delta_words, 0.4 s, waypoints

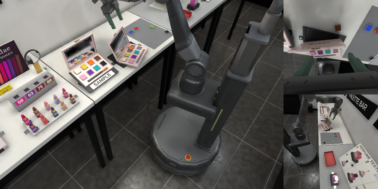R -135 665 1103, 34 93 -13, 35 0 94, 90. Camera 1708, 1 77 64, 100 -1 0

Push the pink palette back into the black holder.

R right 33 down 42 away 14 cw 16
